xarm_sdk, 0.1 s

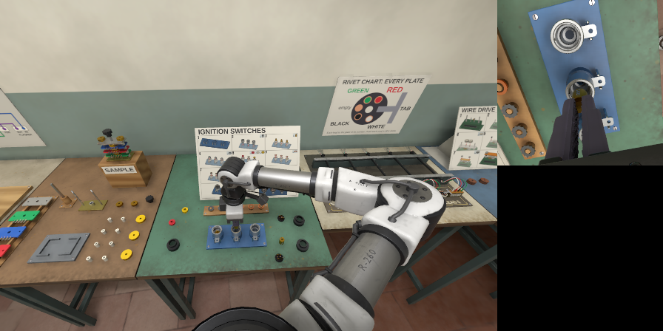R 639 20 99, 1 0 -100, -100 -1 -1, 6. Base. Camera 254 -4 684, 75 -4 -66, -5 -100 0
arm.set_servo_cartesian([638.7, 19.7, 98.6, -179.7, 0.2, -89.6])
arm.set_gripper_position(46)
base.move(0.0, 0.0, 0.0)

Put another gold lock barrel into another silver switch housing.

arm.set_servo_cartesian([638.8, 21.7, 77.6, -179.7, 0.1, -89.5])
arm.set_gripper_position(0)
base.move(0.1, 0.2, 0.0)
